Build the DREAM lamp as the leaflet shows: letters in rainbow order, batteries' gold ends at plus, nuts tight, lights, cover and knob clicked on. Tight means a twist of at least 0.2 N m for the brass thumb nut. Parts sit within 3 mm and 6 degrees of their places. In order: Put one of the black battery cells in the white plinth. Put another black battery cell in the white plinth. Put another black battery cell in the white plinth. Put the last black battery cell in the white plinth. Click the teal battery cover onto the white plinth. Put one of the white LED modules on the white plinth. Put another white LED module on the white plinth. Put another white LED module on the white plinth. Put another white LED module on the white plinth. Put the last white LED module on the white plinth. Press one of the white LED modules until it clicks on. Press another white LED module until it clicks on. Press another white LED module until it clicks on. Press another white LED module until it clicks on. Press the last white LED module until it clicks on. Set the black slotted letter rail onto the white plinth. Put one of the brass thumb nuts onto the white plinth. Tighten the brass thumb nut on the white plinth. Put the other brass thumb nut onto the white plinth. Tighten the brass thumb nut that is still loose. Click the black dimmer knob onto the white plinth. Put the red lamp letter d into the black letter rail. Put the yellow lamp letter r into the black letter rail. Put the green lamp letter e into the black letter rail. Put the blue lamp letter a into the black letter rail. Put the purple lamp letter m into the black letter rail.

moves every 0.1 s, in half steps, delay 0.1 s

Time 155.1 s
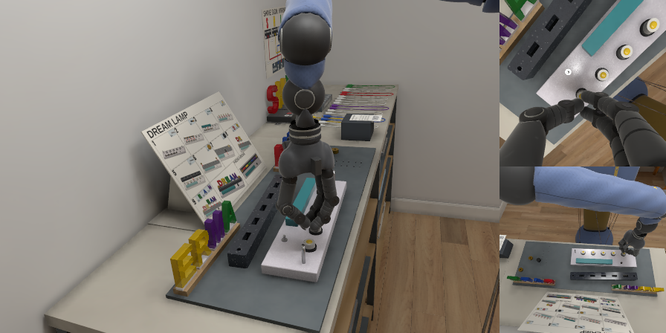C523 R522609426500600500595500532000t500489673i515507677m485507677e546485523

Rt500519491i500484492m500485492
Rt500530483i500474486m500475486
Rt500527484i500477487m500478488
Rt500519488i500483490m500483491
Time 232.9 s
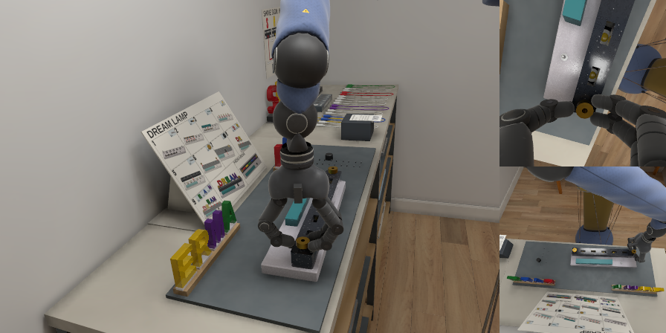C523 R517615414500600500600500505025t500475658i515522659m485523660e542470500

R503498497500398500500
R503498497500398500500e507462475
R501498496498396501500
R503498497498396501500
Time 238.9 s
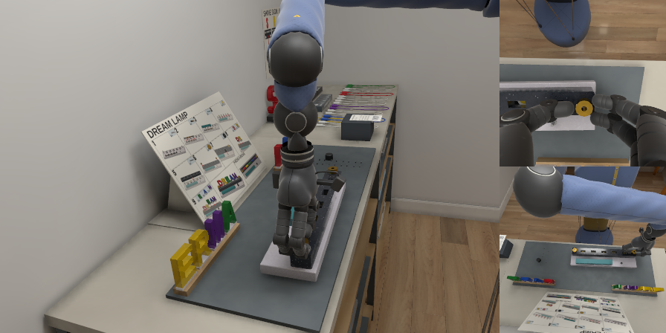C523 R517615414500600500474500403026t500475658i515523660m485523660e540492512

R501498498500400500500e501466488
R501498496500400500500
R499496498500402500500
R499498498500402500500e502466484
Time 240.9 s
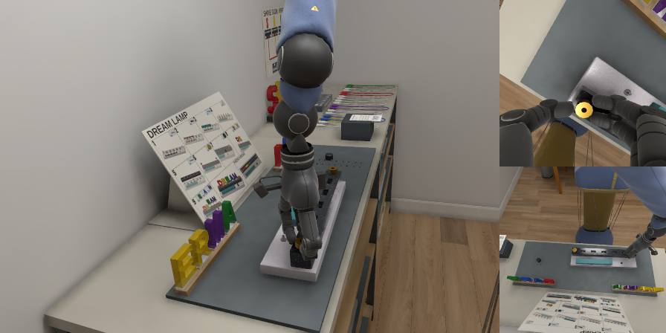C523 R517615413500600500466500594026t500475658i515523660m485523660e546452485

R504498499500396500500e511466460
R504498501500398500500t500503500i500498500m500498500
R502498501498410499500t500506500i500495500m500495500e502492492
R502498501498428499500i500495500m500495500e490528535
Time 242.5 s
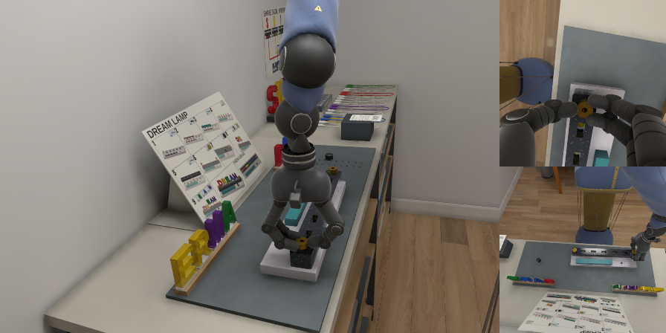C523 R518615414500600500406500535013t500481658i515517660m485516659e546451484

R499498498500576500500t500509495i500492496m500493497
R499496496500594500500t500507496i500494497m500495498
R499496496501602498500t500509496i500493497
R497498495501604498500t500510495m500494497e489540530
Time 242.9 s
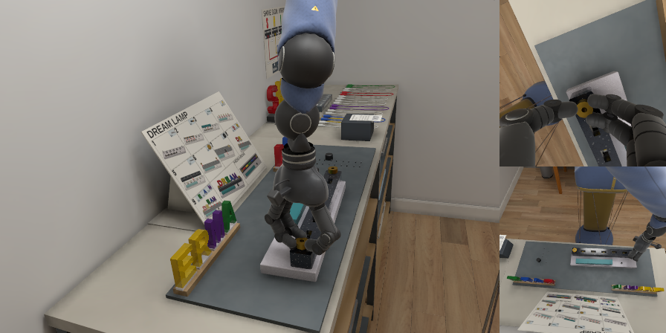C523 R517615413500600499446501584013t500481658i515517660m485516659e544458492

R497498497502604501500m500493497
R497496497502604501500
R497496497502604501500
R497498497500602500500t500509495
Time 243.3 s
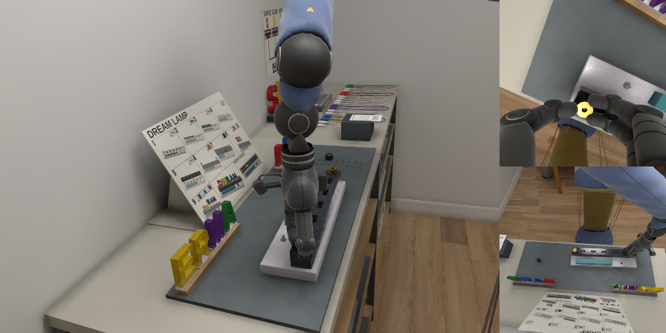C523 R517615413500600500520500598013t500481658i515517660m485516660e542467498

R497496497500602500500m500494497e493540523
R498496499501602498500t500508496
R498498499502602499500i500493496
R498496499502600501500
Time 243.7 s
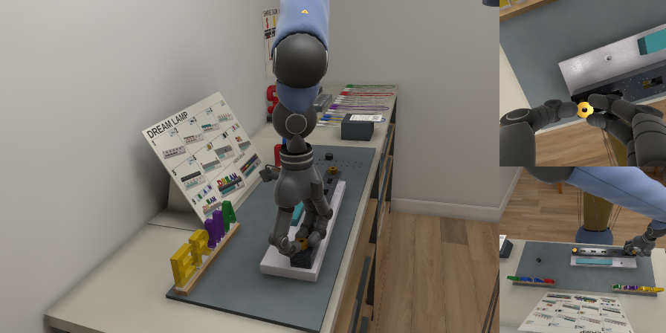C523 R516615413500600500582500558013t500481658i515517660m485517660e541475503

R500496500502598501500e496536520
R500496500500598500500
R501496498500600500500
R501496498500598500500e498536516
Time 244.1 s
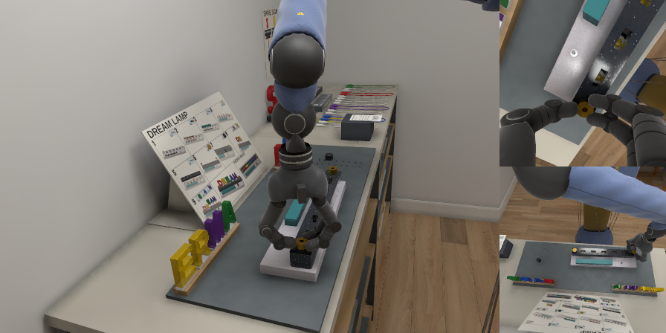C523 R516616414500600500599500488013t500481658i515518660m485517660e540484508

R502496499500598500500
R502496499502598499500
R502496499502598499500e497536510
R503496497502600501500
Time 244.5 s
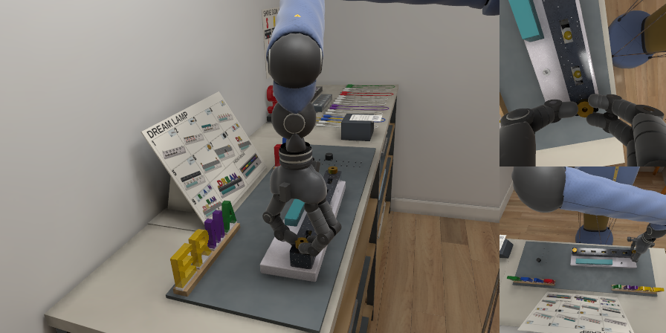C523 R516616414500600500573500432013t500481658i515518660m485517660e540489510

R503496497500600500500e501530513
R503496497500598500500
R502496494500598500500
R502496494501600498500
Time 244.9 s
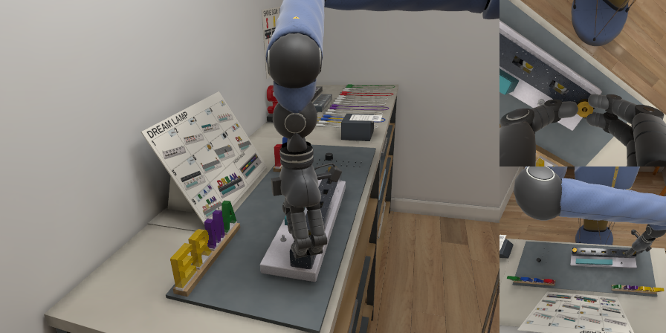C523 R517616415500600500508500400013t500481658i515517660m485517660e540496513

R502494494501600498500e500526506
R502496494502598501500
R502494494502594501500e499520502
R500494494500590500500e500486494
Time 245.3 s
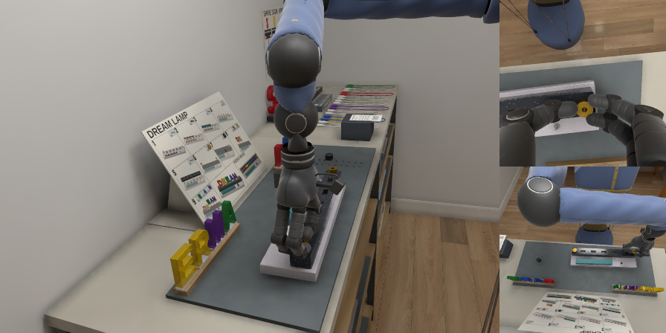C523 R517616414500600500433500426013t500481658i515517660m485516660e540503515

R500496494500584500500t500505497i500496498m500497499e500466494
R502494494500574500500t500501500i500499500m500499500e500478494
R502494494500546500500t500499500i500501500m500501500
R499496496500496500500t500498500i500503500m500503500
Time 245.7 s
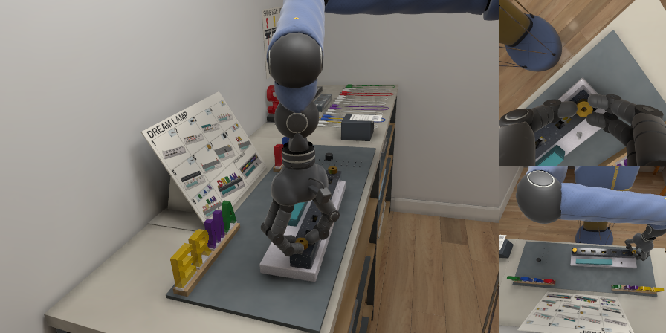C523 R517615414500600500405500468016t500479659i515517661m485517660e540499514

R501498496500450500500t500497499i500504499m500504499e501486498
R501498498500420500500t500497499i500505499m500504499
R501498498500406500500t500497499i500503500m500503500e501468490
R501498498500402500500m500502500
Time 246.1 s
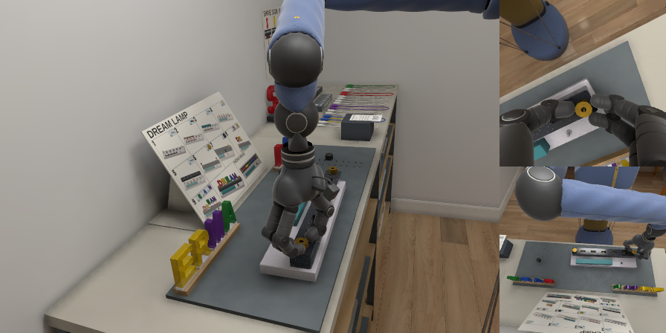C523 R517615414500600500433500426024t500475658i515522660m485521659e540494512

R501498498500402500500t500499500i500501500
R500498500500400500500t500501500m500501500e502468492
R499498498500400500500
R499498498500402500500
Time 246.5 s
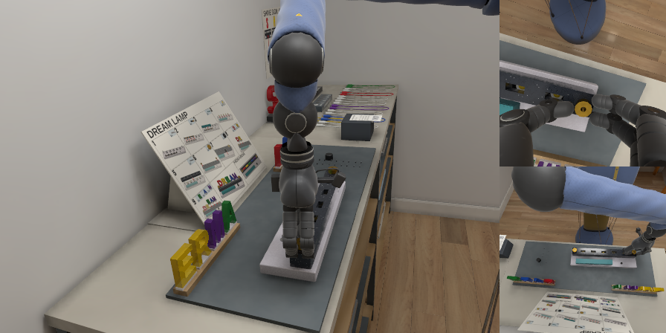C523 R517615414500600500491500400025t500475658i515523660m485522660e540489510

R499498496500402500500e502468486
R501498498500400500500
R501498498500400500500e502464484
R501498496500402500500
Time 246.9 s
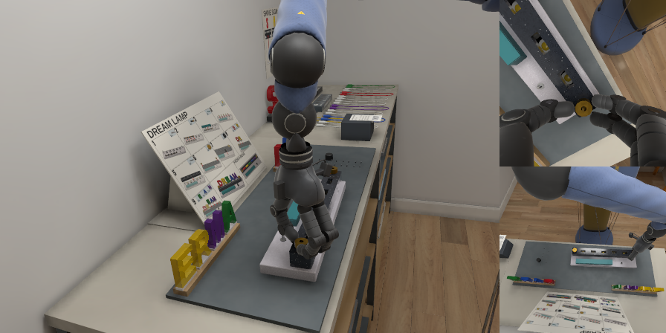C523 R517615414500600500560500420025t500476658i515523660m485522660e540481507

R499496496498402499500e504464480
R501498496498400499500
R499498496499400502500
R501500496499400502500e505464474
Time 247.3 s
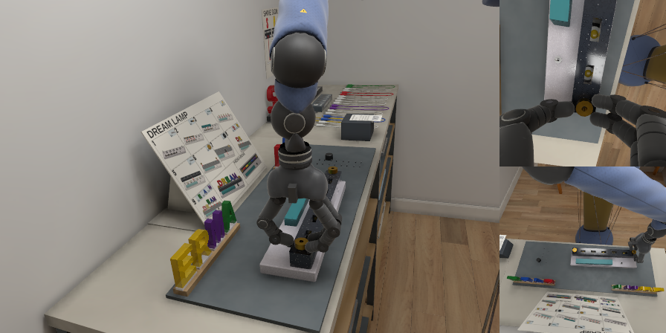C523 R516615414500600500599500489025t500476658i515523660m485522660e541472501

R501498496500398500500
R503496497500396500500
R503498497498396499500e507464475
R503498497498396499500
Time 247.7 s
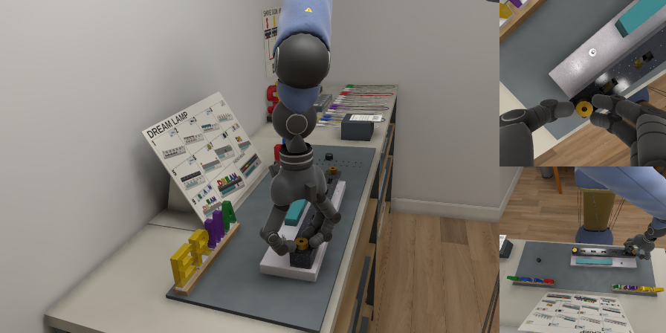C523 R516615413500600500585500553025t500476658i515523660m485522660e542465496

R503498497500398500500
R503498497499398502500e509464467
R503498497498396499500
R502498499498396499500e510464465
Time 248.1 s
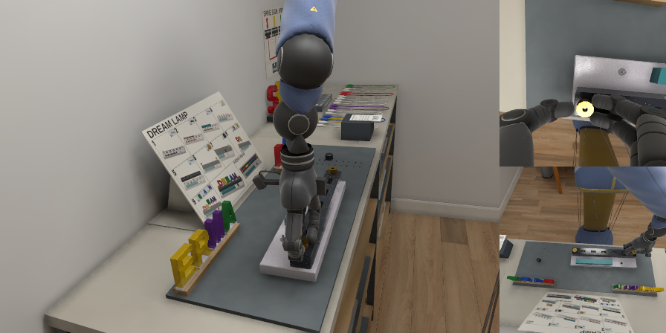C523 R517615413500600500515500599025t500476658i515523660m485522660e545455487

R504498499500398500500
R504498499499398502500
R504498499498396499500e513468462
R502498501498396499500
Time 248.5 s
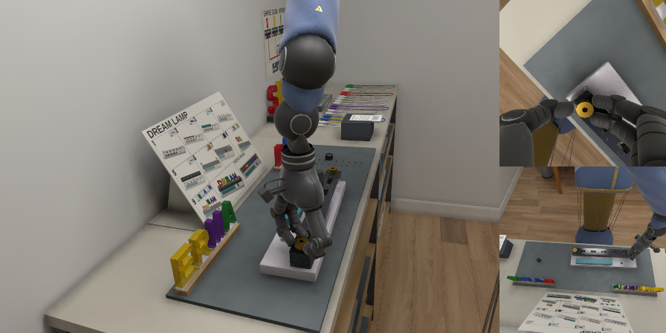C523 R517616413500600500442500581025t500476658i515523660m485522660e548446478

R502496501500402500500t500505500i500495500m500496500
R502498501500418500500e497508510
R502498499500438500500m500496500e484536549
R501500502498466499500t500503500i500496500m500501500
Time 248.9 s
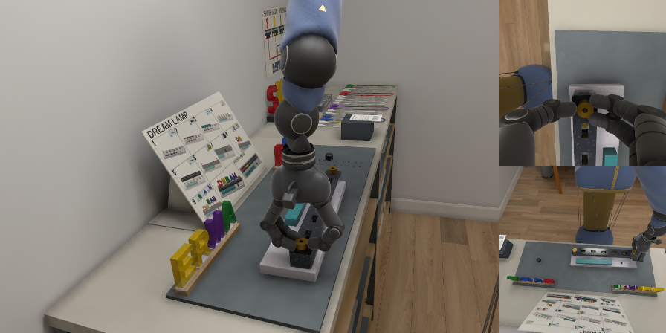C523 R517615413500600500406500533017t500480658i515519660m485520660e548446479

R500498500t500498500i500499500m500500501
Rt500507496i500493497m500493497
Rt500516490i500487493m500486493
R502498499502506501500e494516515
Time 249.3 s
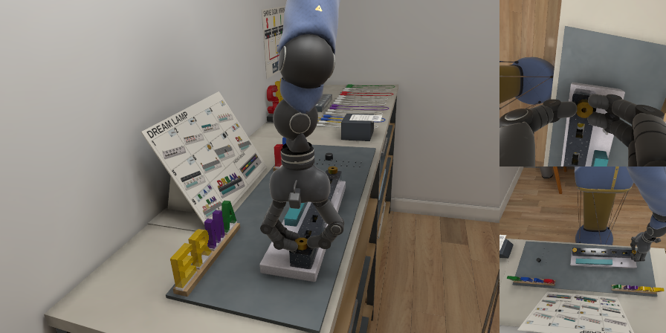C523 R517615413500600500404500529014t500481657i515516659m485518659e547447480

R501496498500526500500t500514493i500489495m500489495e485542546
R499496498500552500500t500512494m500490496e484548556
R499496498500578500500t500511494i500491496
R499496498502596501500t500512493i500490495
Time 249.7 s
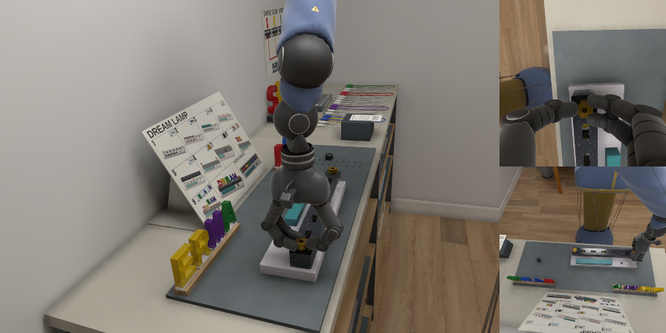C523 R517616413500600499420501560013t500481658i515516659m485517659e545456489

R499496498502604501500t500513493
R496496499502606501500
R496496499500604500500t500511494i500491496m500491496e491540531
R496496499500602500500i500492496
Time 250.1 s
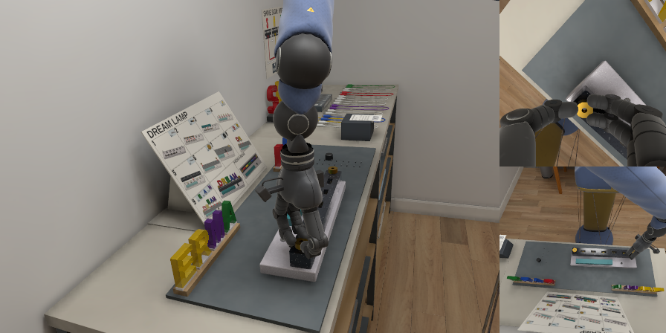C523 R517615413500600500484500599013t500481658i515516660m485517660e543464496

R496498499502604501500t500510494m500492496
R496496499502604501500t500509495i500493496
R498496499500602500500m500493497e495542526
R498496501500602500500
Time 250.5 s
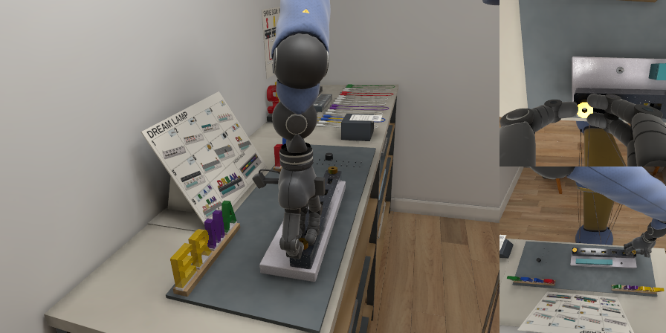C523 R516616413500600500548500588013t500481658i515516660m485517660e541471500

R498496499500600500500
R500498500501596498500e497520510
R500496500501592498500
R501496498502590501500i500493497e497522510
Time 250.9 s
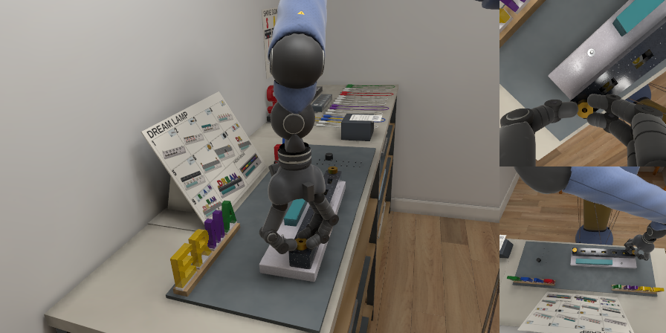C523 R516616414500600500597500525013t500482658i515516660m485518660e541478505

R500496500502592501500
R500496500500596500500
R501496498500598500500e498536514
R501496498502598499500
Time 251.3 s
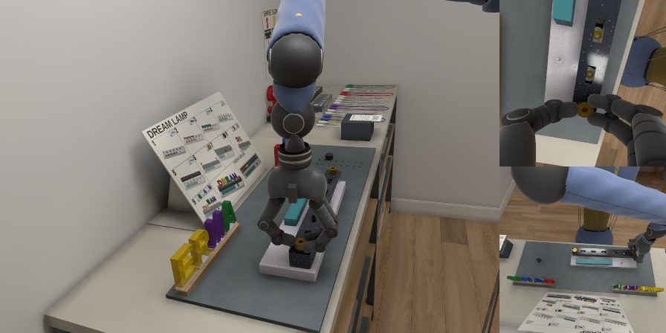C523 R516616414500600500590500457013t500482658i515517660m485518660e540486509

R501496498502598499500t500507496
R501498498500600500500e499536516
R501496498500600500500
R501496496500600500500
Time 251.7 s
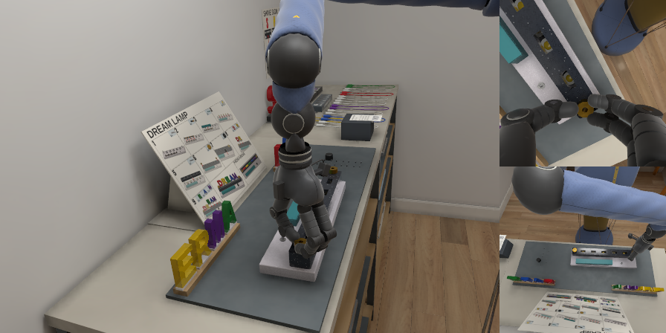C523 R516616415500600500547500411013t500482658i515517660m485518660e540491512

R501498496502600499500
R501496496502600499500e498530506
R499496496502600501500
R499496496500598500500
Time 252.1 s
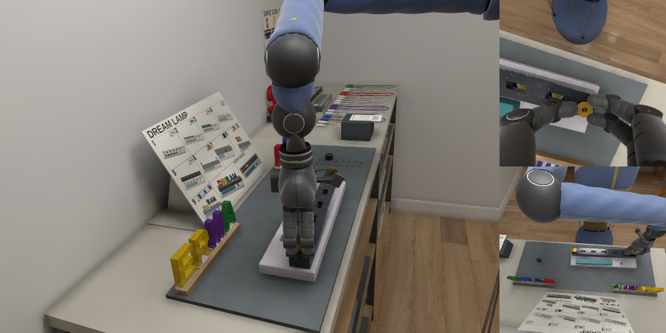C523 R517616415500600500466500406013t500481658i515517660m485517660e540500514

R501496496500594500500i500493496e502528509
R501496496500592500500m500494497
R501496496502586501500t500506497i500495497m500496498e499494496
R501496496501574498500t500502499i500499499m500499499e499474496
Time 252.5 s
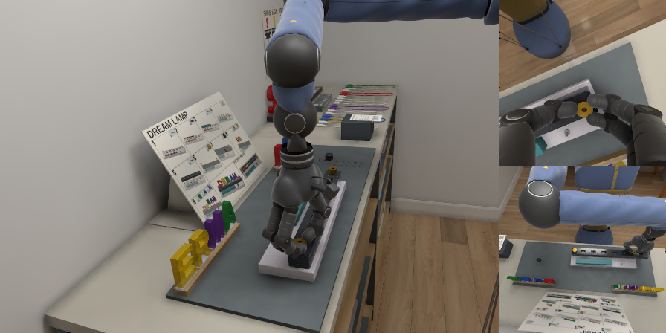C523 R517616414500600500419500442013t500481658i515516660m485517660e540504515

R501496496501554498500t500499500i500501500m500501500
R501496498500508500500t500498500i500502500m500502500
R501498498500460500500t500497500i500503500m500503500e501484498
R500498500500424500500t500496500i500504500m500504500
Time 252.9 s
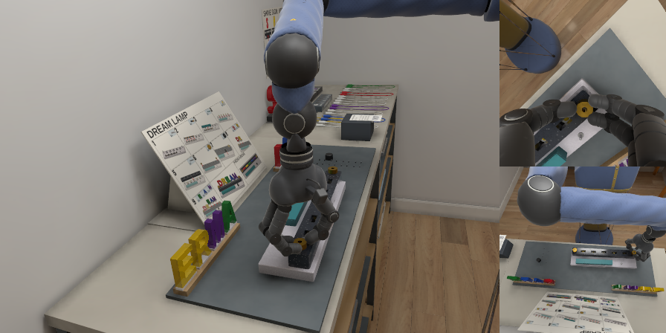C523 R517616414500600500408500461018t500479658i515518660m485519660e540501514

R501498498500408500500i500504500m500504500
R501498498499402502500t500497500m500502500e501474496
R501498498499400502500t500499500i500502500
R499498498500400500500e501466490
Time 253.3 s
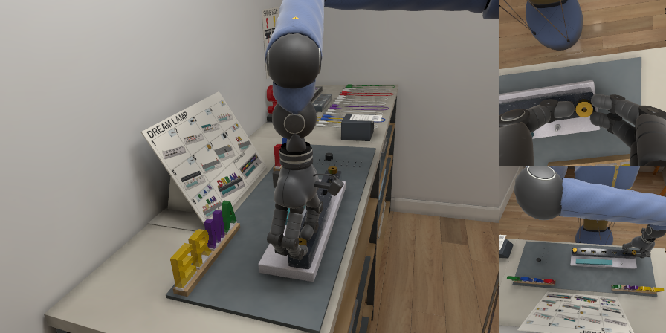C523 R516616415500600500452500412025t500475658i515523660m485523660e540495513

R499498498500402500500
R499496498500400500500
R501498498500400500500e501468488
R501498498500402500500
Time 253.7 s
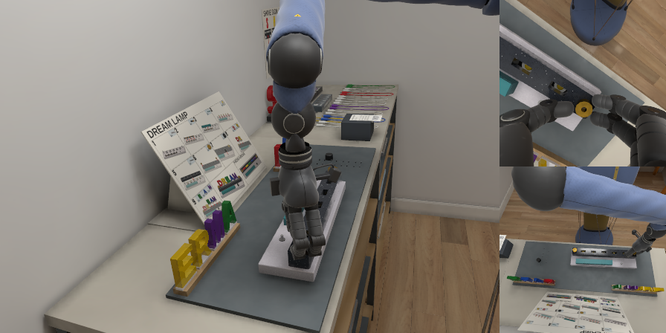C523 R516616415500600500533500405026t500475658i515523661m485523660e540486509

R501498496500402500500e502466486
R499498496498400499500
R499498496500400500500e503464482
R501498496500402500500
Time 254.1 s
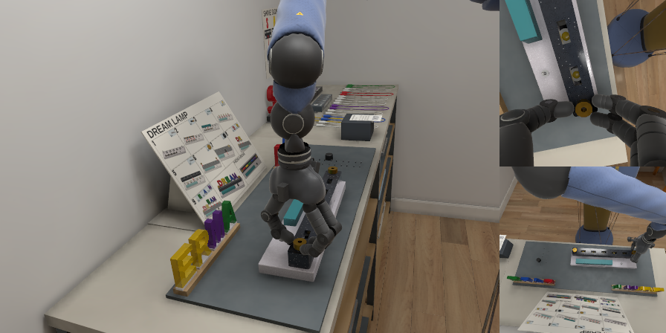C523 R516616414500600500583500444026t500475658i515523661m485523660e540481507

R501498496500402500500e504464480
R501498496498400501500
R503498497499398502500e505462476
R503498497500396500500
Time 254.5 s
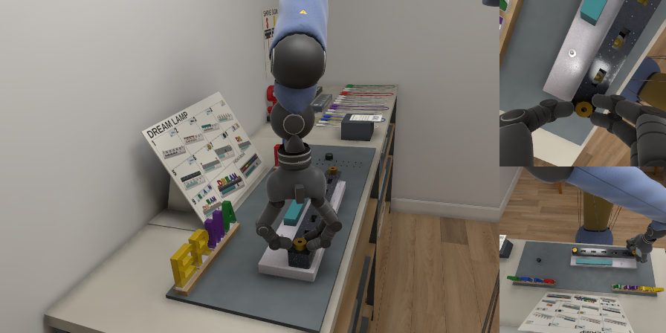C523 R516616414500600500599500513026t500475658i515523661m485523660e541473502

R501498496500396500500e506462471
R501498496498396499500
R504498495498396499500
R503498497500396500500e507462469
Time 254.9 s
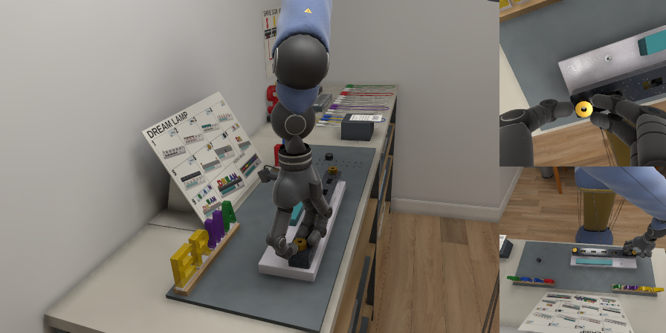C523 R516616413500600500562500579026t500475658i515523661m485523660e543464496

R503498497499398502500
R503498497499398502500e509462467
R504498499498396499500
R504498499498396499500e511466462
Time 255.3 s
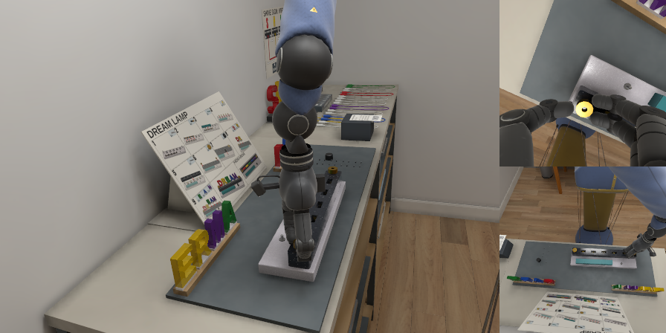C523 R516616413500600500480500598026t500475658i515523661m485523660e545453486

R504498501500398500500
R502496501500398500500
R504498499498400499500t500504501i500496500m500496500
R502498501498414499500t500506501i500494500m500495500e499500502
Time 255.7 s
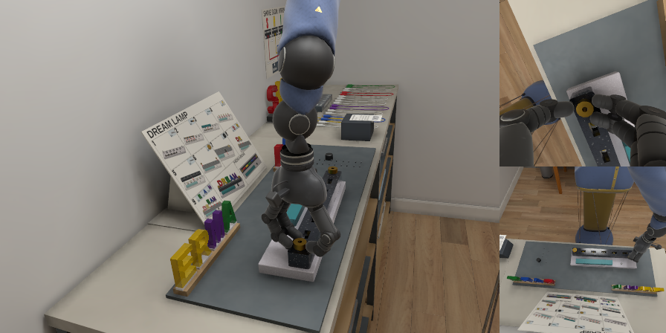C523 R517616413500600500424500565026t500475658i515523661m485523660e547447479

R502498499500432500500t500505500m500495500e487532538
R500498500500460500500t500504500i500499500m500499500e487534540
Rt500501498i500497498m500497498
Rt500509494i500490495m500491496
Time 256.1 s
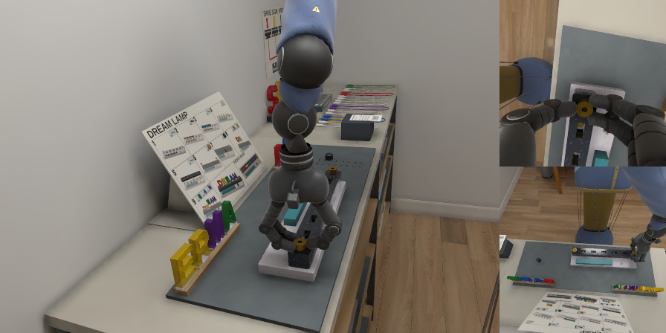C523 R517616414500600500404501528017t500480659i515519661m485519660e546450483

R503498497t500516489i500485492m500486493
Rt500514491i500487493m500488494
Rt500512494i500489495m500490496
Rt500511495i500490496m500491496
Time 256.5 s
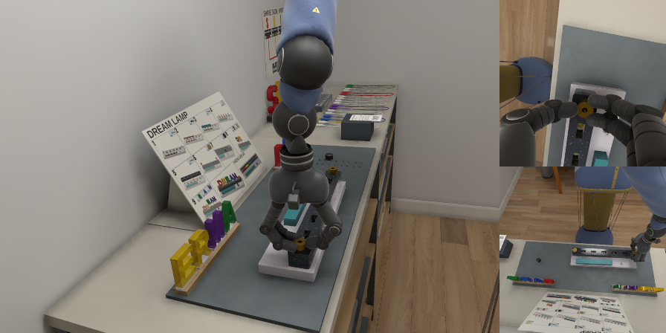C523 R517616414500600500404500529013t500482657i515517659m485516659e546450483

Rt500510495i500491496m500492497
Rt500509495i500491496
Rt500508496i500492496m500493497
R502498499500506500500t500507497i500493497m500494498
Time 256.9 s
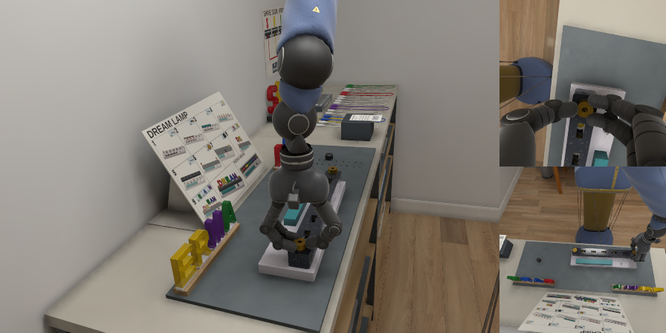C523 R517616414500600500404500529013t500481658i515517660m485517660e546450483

R501498498500528500500t500506497
R501496498500554500500
R499498498500580500500t500507496m500493497
R497498497502596501500t500508495i500492496
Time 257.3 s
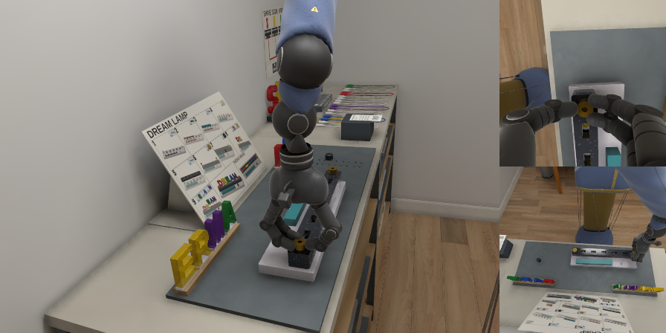C523 R517616414500600499416501554014t500481658i515517660m485517660e546452486

R497498497502602501500
R497498497502604501500e491540533
R497496497500604500500t500508496
R497496497500602500500i500493497
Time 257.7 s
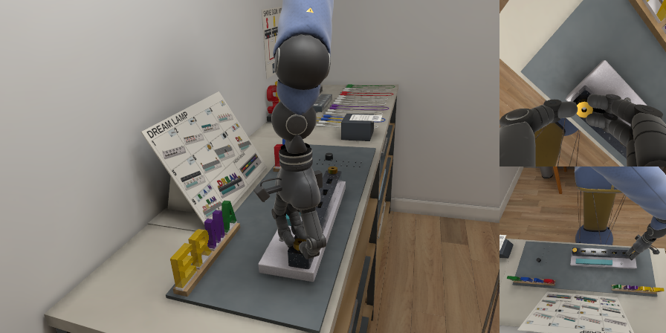C523 R516616413500600500485500599013t500481658i515516660m485516660e543463495

R496496499502602501500e492538529
R496498499502602501500
R496498499502602501500
R498496499500604500500i500494497e495542526
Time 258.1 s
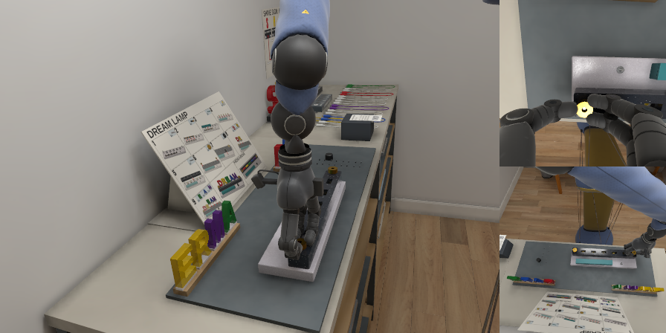C523 R516616413500600500557500582013t500481658i515517660m485516660e541472501

R498498499501604498500t500507497m500494497
R498496499501602498500
R498496499502602501500e496538522
R500496500502594501500t500504498i500496498m500497498
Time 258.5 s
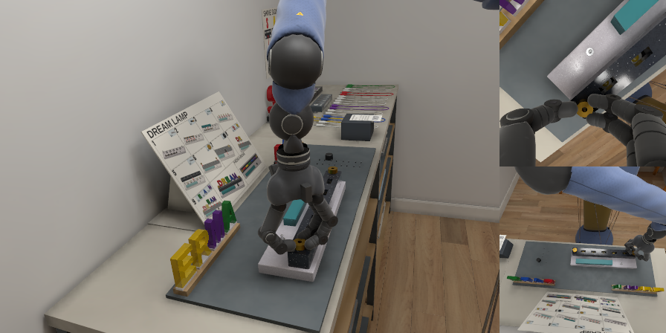C523 R515616414500600499596500529014t500481658i515517660m485517660e541478505

R500498500502578501500t500500499i500499500m500499500
R501498498500548500500t500498500i500501500m500501500
R501498498500506500500t500497500i500502500m500502500
R501498498500472500500t500496500i500504500m500503500
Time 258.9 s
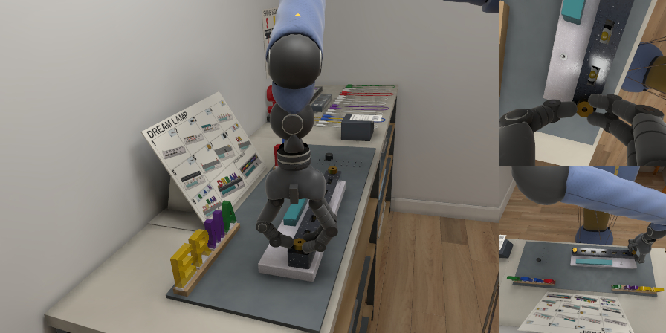C523 R515616414500600500599500483017t500479659i515518661m485518661e540484508

R501498496502450501500t500496500i500505500m500505500e500478485
R501498496500444500500t500506500i500499499m500499499
R501498496500454500500t500507500i500499499m500499499
R501496498500470500500m500499500
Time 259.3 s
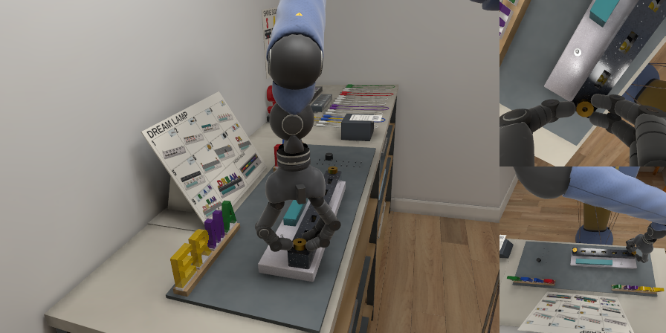C523 R515616414500600500598500520019t500480659i515521661m485521660e540480506

R502498499500486500500t500502498i500496498m500497498
R502498499t500511493i500489495m500489495
Rt500518487i500483491m500483491
Rt500521486i500483491m500481490
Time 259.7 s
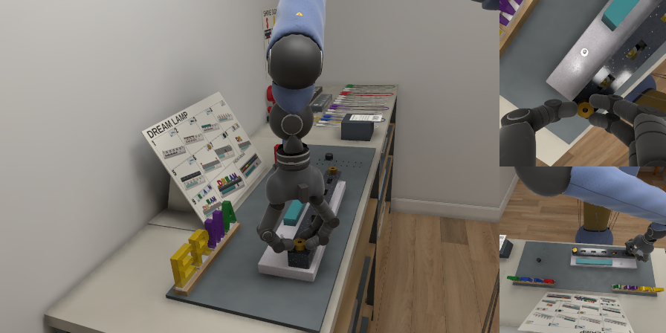C523 R515616414500600500596500527014t500482658i515518659m485519659e540479506

Rt500521486i500483491
Ri500484492m500482491
hold
hold
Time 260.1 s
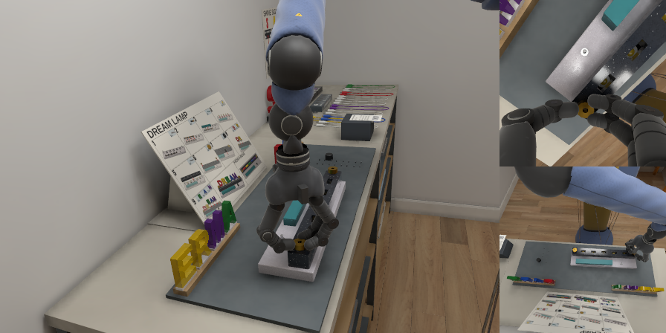C523 R515616414500600500596500527013t500483657i515517659m485518659e540480506

R502494499500516500500
R502494499500538500500
R502494501500560500500e500516508
R502494501502576501500
